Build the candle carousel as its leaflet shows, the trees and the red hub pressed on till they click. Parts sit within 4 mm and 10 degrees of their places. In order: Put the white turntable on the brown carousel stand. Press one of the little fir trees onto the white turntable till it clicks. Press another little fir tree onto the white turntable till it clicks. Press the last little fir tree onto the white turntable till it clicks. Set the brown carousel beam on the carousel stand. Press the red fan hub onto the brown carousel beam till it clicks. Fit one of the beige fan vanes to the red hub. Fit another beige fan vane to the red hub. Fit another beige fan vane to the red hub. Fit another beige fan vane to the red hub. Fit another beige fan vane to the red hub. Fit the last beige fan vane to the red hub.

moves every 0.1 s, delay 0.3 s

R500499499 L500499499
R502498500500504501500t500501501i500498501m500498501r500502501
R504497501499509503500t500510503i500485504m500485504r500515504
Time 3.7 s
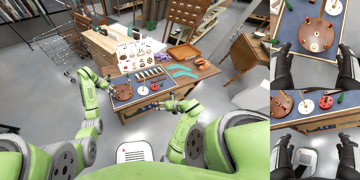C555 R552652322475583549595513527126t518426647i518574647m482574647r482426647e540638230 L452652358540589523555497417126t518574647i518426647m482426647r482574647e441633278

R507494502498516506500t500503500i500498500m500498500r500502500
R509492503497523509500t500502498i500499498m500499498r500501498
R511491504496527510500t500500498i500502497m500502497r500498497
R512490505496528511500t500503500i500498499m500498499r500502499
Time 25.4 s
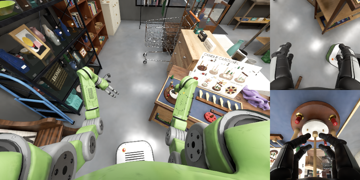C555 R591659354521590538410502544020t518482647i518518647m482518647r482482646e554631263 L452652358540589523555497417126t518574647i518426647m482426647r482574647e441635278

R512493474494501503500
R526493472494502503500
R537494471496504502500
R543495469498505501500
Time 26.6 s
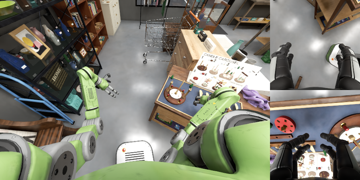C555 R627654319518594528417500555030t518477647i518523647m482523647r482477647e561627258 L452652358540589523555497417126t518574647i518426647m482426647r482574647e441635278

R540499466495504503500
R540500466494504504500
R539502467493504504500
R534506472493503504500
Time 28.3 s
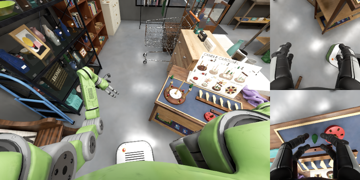C555 R663663291507599508423500564030t518477647i518523647m482523647r482477647e588617261 L452652358540589523555497417126t518574647i518426647m482426647r482574647e440635278

hold
hold
hold
R499498500
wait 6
R499508498
R500516498
R500518499
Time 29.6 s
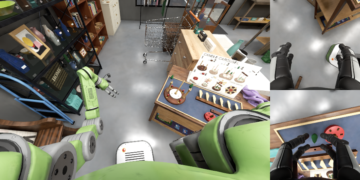C555 R663662291507599508423500564030t518477647i518523647m482523647r482477647e588617261 L452652358540589523555497417126t518574647i518426647m482426647r482574647e440635278

R501516499
R500512499
R500507500
R499503500
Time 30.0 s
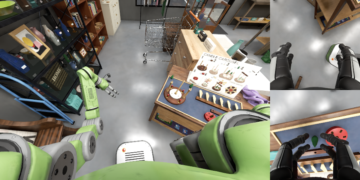C555 R663669291507599508423500564030t518477647i518523647m482523647r482477647e588620260 L452652358540589523555497417126t518574647i518426647m482426647r482574647e440635278

hold
hold
Rt500504500i500497500m500497500r500503500
Rt500506500i500495500m500495500r500505500
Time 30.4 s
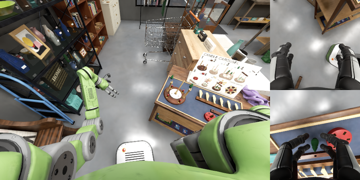C555 R664672291507599508423500564030t518477647i518523647m482523647r482477647e587621260 L452652358540589523555497417126t518574647i518426647m482426647r482574647e440635278

Rt500506500i500495500m500495500
Rt500506500i500495500m500495500r500505500
Rt500506500i500495500m500495500r500505500
Rt500506500i500495500m500495500r500505500
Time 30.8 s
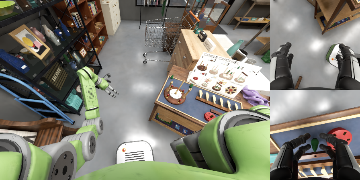C555 R664672291507599508423500564020t518482647i518519647m482519647r482481647e587621260 L452652358540589523555497417126t518574647i518426647m482426647r482574647e440635278

Rt500506500i500495500m500495500r500505500
Rt500506500i500495500m500500499r500500499
Rt500506500i500495500
Ri500495500
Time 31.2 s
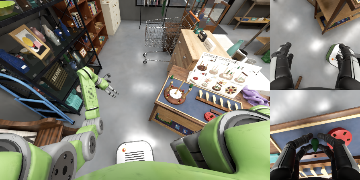C555 R664672291507599508423500564007t518490647i518513647m482515647r482484647e587621260 L452652358540589523555497417126t518574647i518426647m482426647r482574647e440635278

Ri500495500
R499497499t500504498i500495498m500496499r500504499
R499496499t500513493i500483491m500484494r500516494
R499494499t500507496i500492495m500492497r500508497
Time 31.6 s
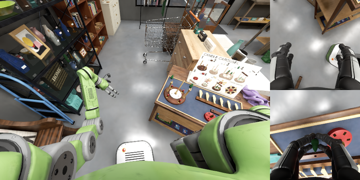C555 R664672291507599508423500564000t518495647i518509647m482516646r482484646e587621260 L452652358540589523555497417126t518574647i518426647m482426647r482574647e440635278

R499492499t500503498i500496498m500497499r500503499
R499493499t500503499
Rt500503499i500496498
hold
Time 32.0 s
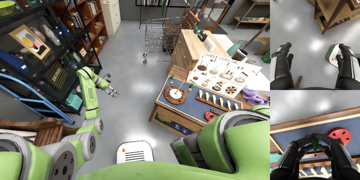C555 R664670291507599508423500564000t518496646i518508646m482514646r482486646e587621260 L452652358540589523555497417126t518574647i518426647m482426647r482574647e440635278

Rt500503498i500496498
R499498499
R495490502
R489481506501499500500t500502499
R479473512501498500500i500497499
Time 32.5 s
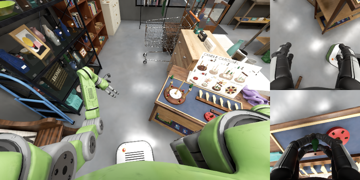C555 R664669291507599508423500564000t518496646i518508646m482514646r482485646e587620261 L452652358540589523555497417126t518574647i518426647m482426647r482574647e440635278

R470469518501497500500
R463472523500496500500e480491505 Le500501501
R460477527500496500500e480492505
R458483529500497501500e480496506
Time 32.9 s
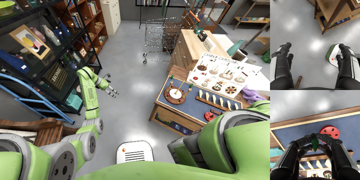C555 R656659296507599509422500562000t518495646i518508646m482514646r482485646e582618261 L452652358540589523555497417126t518574647i518426647m482426647r482574647e440635278

R457486531500497501500e481496506 Le500499500
R456489531500496501500
R456490531500496501500
R457490532500496501500
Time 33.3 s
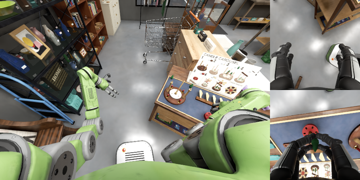C555 R639652309507599509419501558000t518495646i518508646m482514646r482485646e573617263 L452653358540589523555497417126t518574647i518426647m482426647r482574647e441635278

R457489532500496501500
R457488532500496501500e488490509 Le500501500
R457489531500496501500e489488509
R457489531500495501500
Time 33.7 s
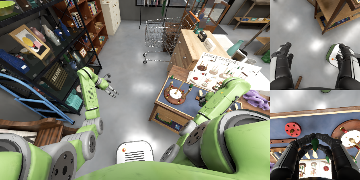C555 R623648321507599509416501554000t518495646i518508646m482514646r482485646e568616265 L452653358540589523555497417126t518574647i518426647m482426647r482574647e440635278

R457489531500495501500
R458490532500495501500
R460492532501495501500
R464498529501496501500
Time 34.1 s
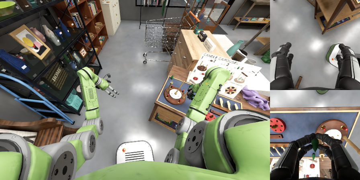C555 R602643337506599509412501548000t518495646i518508646m482514646r482485646e562612270 L452653358540589523555497417126t518574647i518426647m482426647r482574647e441635278

R470503526e494499516 Le500501501
R478509520500499500500e495501513
R486513514501499500500e497505508
R493512507
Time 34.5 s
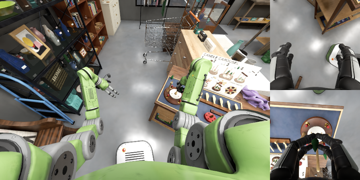C555 R587642350505599509410501543000t518495646i518508646m482514646r482485646e559610277 L452653358540589523555497417126t518574647i518426647m482426647r482574647e441635278

R498509502
R500505499
R500503499
hold
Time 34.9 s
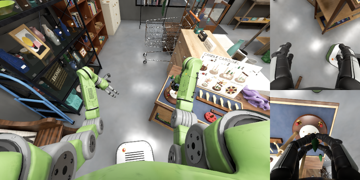C555 R583647354505599509409501542000t518495646i518508646m482514646r482485646e558612279 L452652358540589523555497417126t518574647i518426647m482426647r482574647e441635278

hold
hold
hold
hold
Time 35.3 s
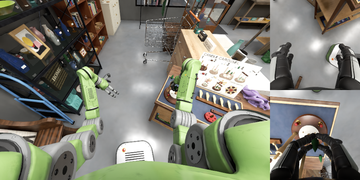C555 R583648354505599510409500542000t518495646i518508646m482514646r482485646e558612279 L452652358540589523555497417126t518574647i518426647m482426647r482574647e441635278

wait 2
R500509498
R500518498
R500523499
R500522499
R500518499
R500514498
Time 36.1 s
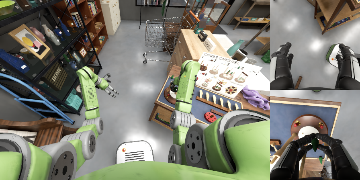C555 R583653354505599510409500542000t518495646i518508646m482514646r482485646e558616278 L452652358540589523555497417126t518574647i518426647m482426647r482574647e441635278

R500509498
R500506499
R500503499
hold
